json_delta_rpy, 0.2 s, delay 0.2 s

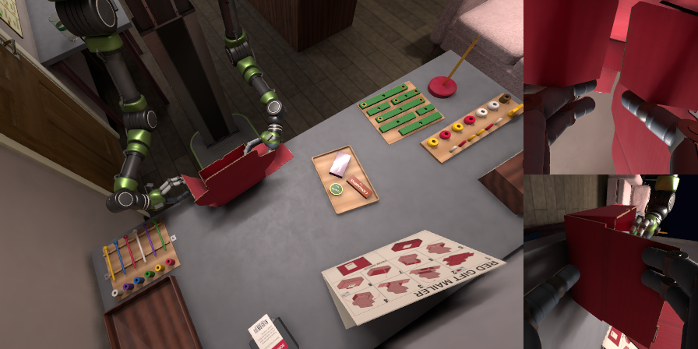R 490 -277 874, -5 96 -29, -16 28 95, 57, tips 0 -38 145, 12 36 146, -12 36 147. L 524 17 863, 19 -95 -24, 97 22 -12, 23, tips 0 18 144, 12 -21 146, -12 -22 146. Base. Camera 1036 -99 1813, -41 11 -91, 49 86 -11

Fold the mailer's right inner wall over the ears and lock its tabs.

{"right": {"position": {"x": 2.2, "y": 8.3, "z": 1.5}, "rotation": {"roll": 0.5, "pitch": -0.9, "yaw": -0.5}, "grip": 0.48, "middle": {"middle_x": 0.0, "middle_y": 1.2, "middle_z": -0.1}}, "left": {"position": {"x": -0.3, "y": 0.1, "z": 0.2}, "grip": 0.21}}
